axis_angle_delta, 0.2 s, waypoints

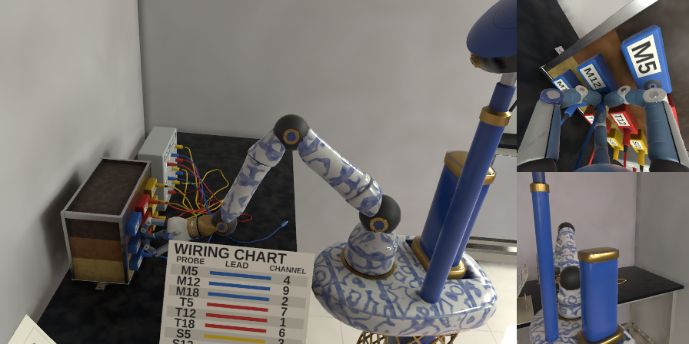R 713 -129 119, 93 -17 -33, 1 -87 49, 9, tips 0 -12 130, 10 5 126, -14 4 131. Base. Camera 595 962 990, -16 -85 -50, -99 15 7

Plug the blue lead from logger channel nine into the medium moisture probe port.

position: -0.2 0.0 -0.3; rotation: 0.47 0.88 -0.01 0.2; gripper: 1.1; thumb: 0.0 -0.1 0.0; index: 0.2 0.1 0.2; middle: 0.0 0.1 0.0
base: 0.0 0.0 0.0
